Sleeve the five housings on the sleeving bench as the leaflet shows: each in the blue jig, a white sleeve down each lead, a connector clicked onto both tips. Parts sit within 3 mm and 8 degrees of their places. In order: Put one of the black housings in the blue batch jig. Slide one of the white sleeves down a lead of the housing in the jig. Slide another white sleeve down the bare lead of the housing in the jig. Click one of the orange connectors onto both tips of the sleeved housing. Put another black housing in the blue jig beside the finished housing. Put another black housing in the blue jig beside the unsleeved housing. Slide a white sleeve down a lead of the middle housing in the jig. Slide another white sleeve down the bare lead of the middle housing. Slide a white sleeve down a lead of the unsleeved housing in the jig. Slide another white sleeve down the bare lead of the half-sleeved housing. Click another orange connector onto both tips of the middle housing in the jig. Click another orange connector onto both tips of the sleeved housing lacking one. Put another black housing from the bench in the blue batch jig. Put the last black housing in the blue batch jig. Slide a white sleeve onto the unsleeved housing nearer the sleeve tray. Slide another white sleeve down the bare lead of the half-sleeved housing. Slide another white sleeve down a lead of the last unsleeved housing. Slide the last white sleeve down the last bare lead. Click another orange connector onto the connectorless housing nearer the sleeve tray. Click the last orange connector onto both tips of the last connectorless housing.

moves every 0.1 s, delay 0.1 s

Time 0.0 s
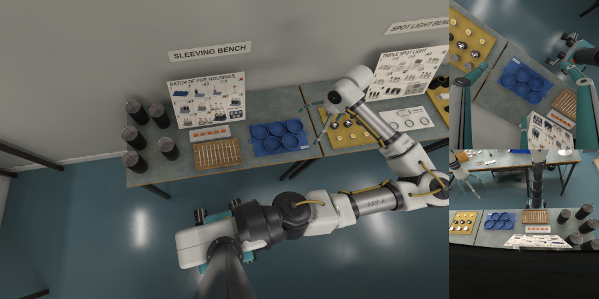C569 R601706359500600500403500476175t500404700i583548700m417548700e635643273

R499498499
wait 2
R499499498
hold
R499499498
hold
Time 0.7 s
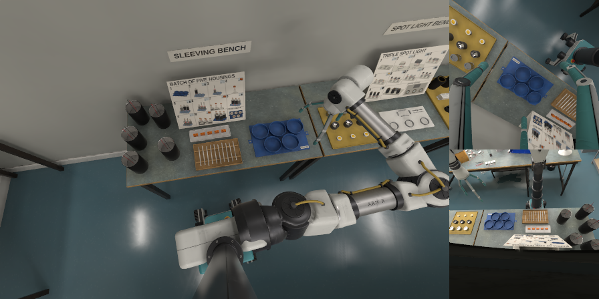C569 R601706358500600500403500476175t500404700i583548700m417548700e635643273

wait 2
R498498499
R491498498t500506500i495497500m505497500
R482498498500499500500t500512500i490494500m510494500
R465499498500498500500t500512500i490494500m510494500
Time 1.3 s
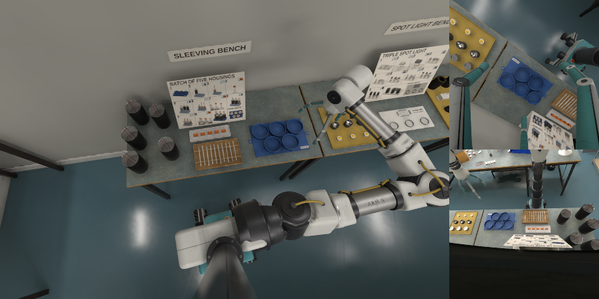C569 R600706358500600500403500476171t500408700i579546700m421546700e635644274

R448499497500497500500t500511500i491495500m509495500
R431499497500496500500t500511500i490495500m510495500
R420498497500496500500t500511500i491495500m509495500
R414498496500496500500t500511500i491495500m509495500
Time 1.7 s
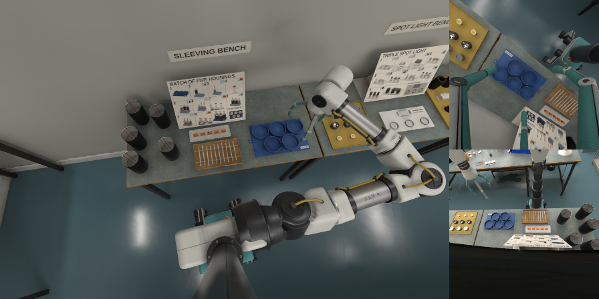C569 R583706358500600500404500473139t500425700i566538700m434538700e633646281

R412498496500496500500t500501500i499499500m501499500
R411499496500495500500t500510501i487492501m513492501e471520561
R411499496500495501500t500502500i499499500m501499500e463520563
R411499496500495501500t500503499i498499499m502499499e455517564
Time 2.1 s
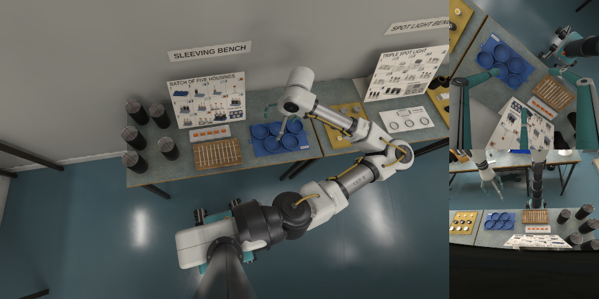C569 R553706357501600500405501468115t500435700i555532700m445532700e626654301

R411499495500496501500t500508499i489494499m511494499e451511561
R412500495500496500500t500522499i472484498m528484498e447500558
R412501495500496501500t500498500i502501500m498501500e442492554
R412504495500495501500e441489549
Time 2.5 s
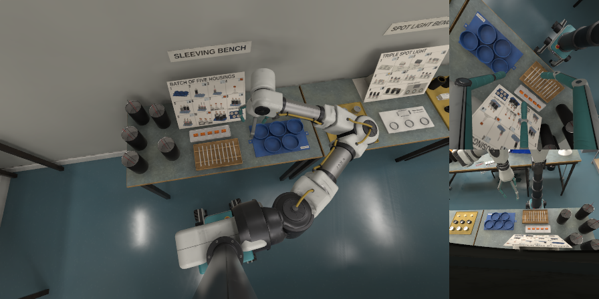C569 R524706356501600500407501463078t500450699i538522699m462522699e609658324

R413508496500495501500e438488544
R414511496500495501500e434492539
R414514496501495500500
R414516495501496501500
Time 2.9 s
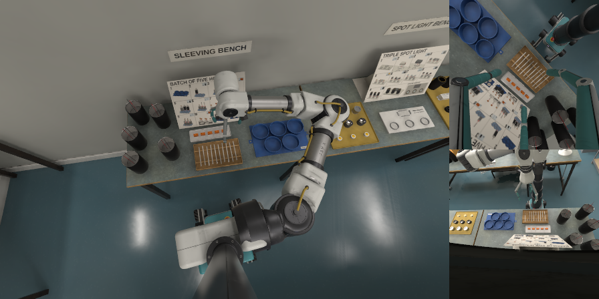C569 R495709355501600499409500458115t500436699i555532700m445532700e586654341

R414517495501496501500
R414517495500496501500
R414517496500495501500
R414517496501495501500
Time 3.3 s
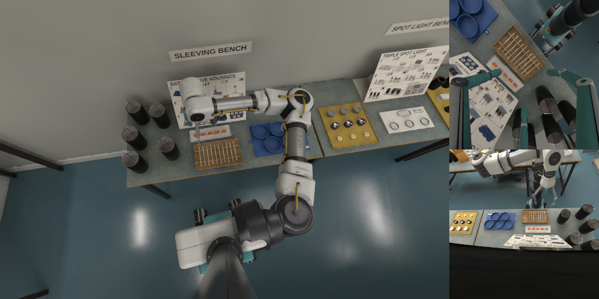C569 R467715355501600499411500453115t500436699i555532700m445532700e560656350

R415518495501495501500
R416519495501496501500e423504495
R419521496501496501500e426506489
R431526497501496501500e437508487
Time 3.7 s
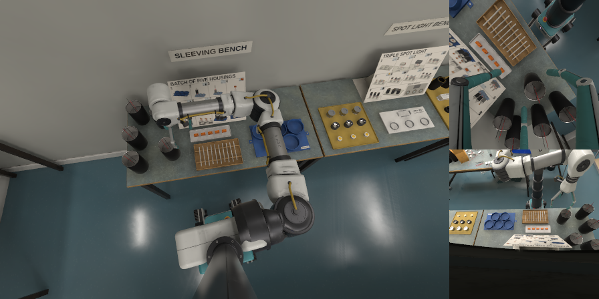C569 R439721354501600499414500449115t500436699i555532700m445532700e532659351

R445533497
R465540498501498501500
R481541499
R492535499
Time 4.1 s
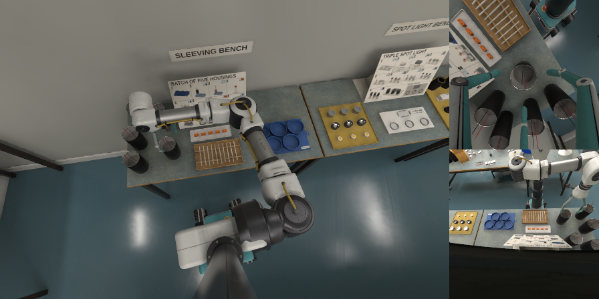C569 R422733353501600499416501446115t500436699i555532700m445532700e514663347

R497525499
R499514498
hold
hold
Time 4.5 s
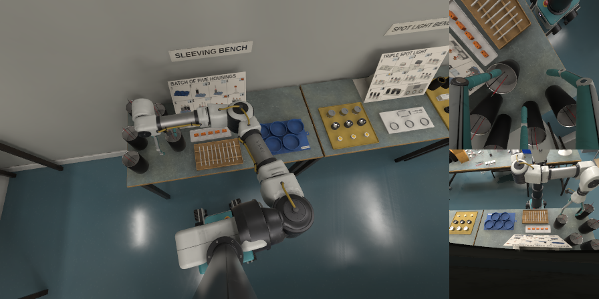C569 R420741353500600500416500446115t500436699i555532700m445532700e512668345

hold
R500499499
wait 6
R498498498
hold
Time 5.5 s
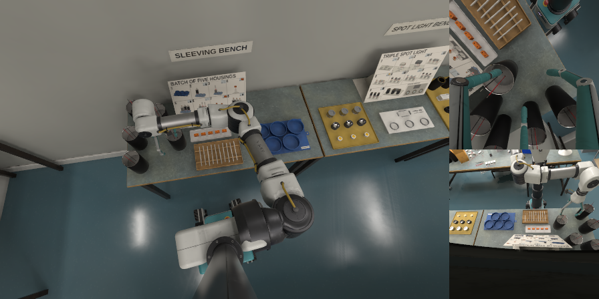C569 R420742353500600500416500446115t500436699i555532700m445532700e512668345

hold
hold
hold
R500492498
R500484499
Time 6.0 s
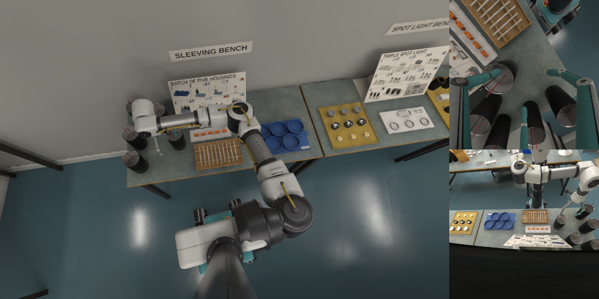C569 R420741353500600500416500446115t500436699i555532700m445532700e512668345

R502471503500499500500
R505464509
R510463521500497500500
R516472530500496500500
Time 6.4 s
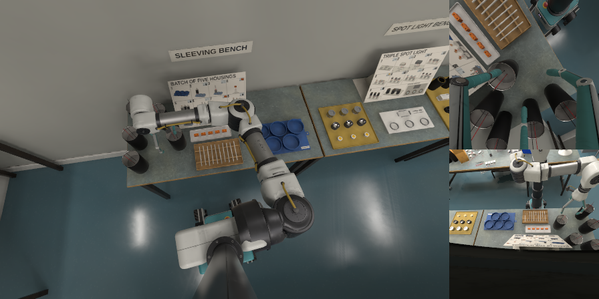C569 R421734354500600500416500445115t500436699i555532700m445532700e513665346

R519492535500495500500
R518513533500495500500e512501504
R513529523
R507535513
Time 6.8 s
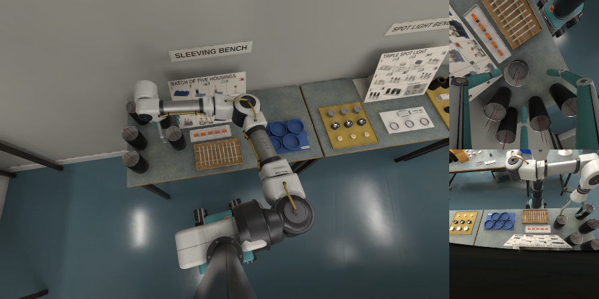C569 R427729365500600500419500441115t500436699i555532700m445532700e517662348

R502532504
R500524500
R499513498
hold
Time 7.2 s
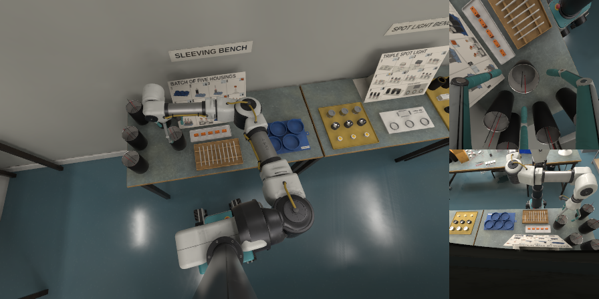C569 R428740369500600499420500440115t500436699i555532700m445532700e518666347

hold
hold
hold
R500499499
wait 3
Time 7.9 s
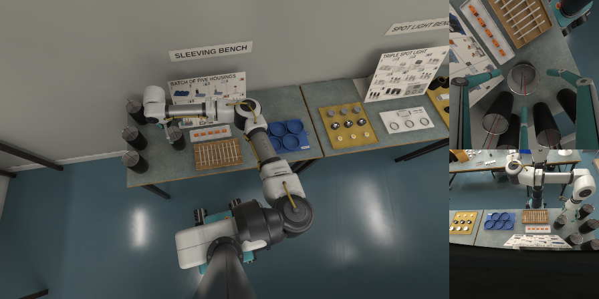C569 R428742369500600500420500440115t500436699i555532700m445532700e518667347

R500508499
R500518500500499500500t500503500i498499500m502499500
R500532500t500505500i496498500m504498500
R500541499t500505500
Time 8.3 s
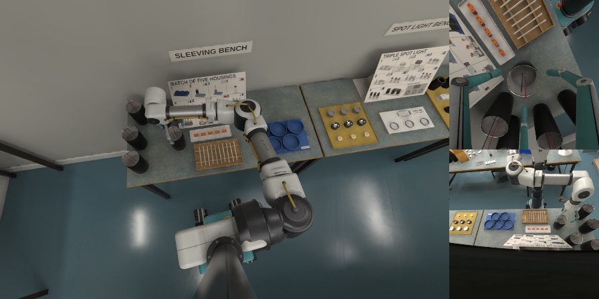C569 R429745369500600500421500439113t500437699i554531700m446531700e518668347

R500538499t500504500i496497500m504497500
R500529498t500511500i487492500m513492500
R500515499t500501500i499500500m501500500
Rt500497500i503502500m497502500
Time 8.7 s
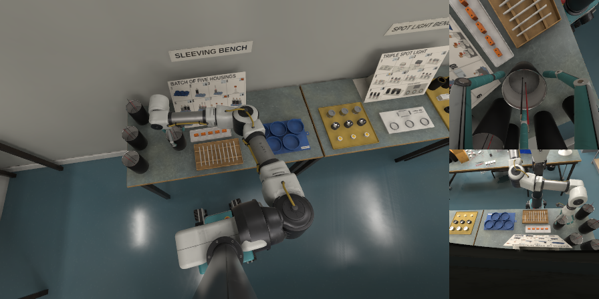C569 R429757369500600499421500439091t500447699i545525700m456525700e518675345

hold
Rt500504500i497498500m504498500
R499499499m504498500
Rt500505500m504498500
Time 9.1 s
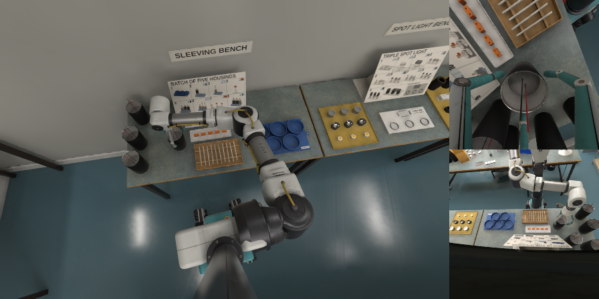C569 R429758369500600500421500439097t500445699i548528700m453527700e518676345

Rt500505500i496498500m504497500
Rt500505500i496498500
Rt500505500i496498500m504497500
Rt500499500i500500499m504498500
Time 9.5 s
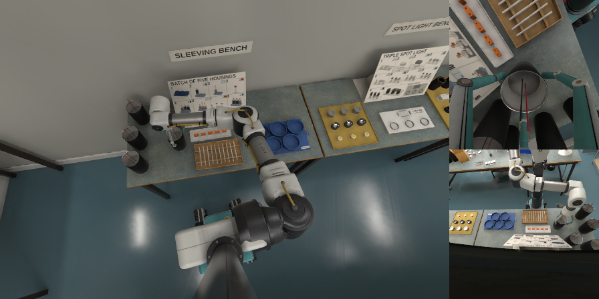C569 R429758369500600500421500439087t500450700i544526700m457524700e518676345

Rt500501500i499499500m501500500
Rt500509499i489493499m511494499
Rt500519498i478487497m521488497
Rt500524496i471483494m528484494
hold
Rt500522497i473483495
Rt500521497i473482495
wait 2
R499493499
R499486499
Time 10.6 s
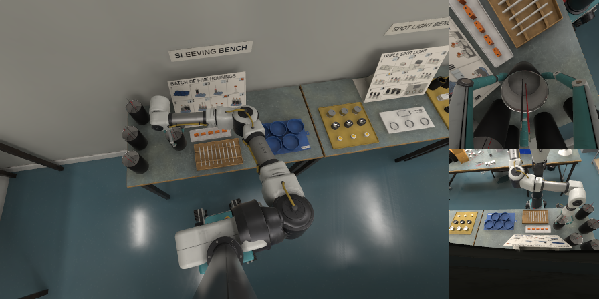C569 R429758369500600500421499439083t500453699i542525699m459524700e518676345

R499476499
R500469499e501482505
R500468498
R500471499
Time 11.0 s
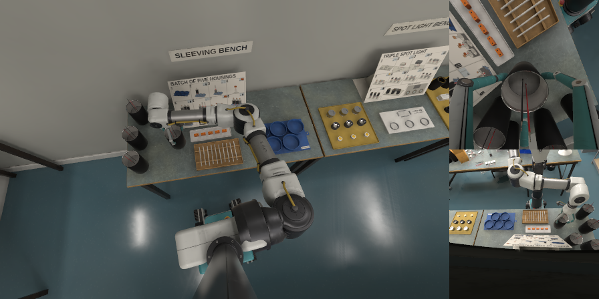C569 R429751369500600500421499439083t500453699i542525699m460524700e518673346

R500481498
R500489499
hold
hold
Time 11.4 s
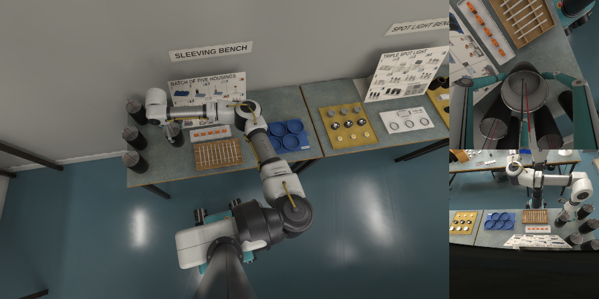C569 R429745369500600500421500439083t500453699i542525699m460524700e519669347

hold
B500500499
B499498491
B498495475
Rm526483494 B497491458
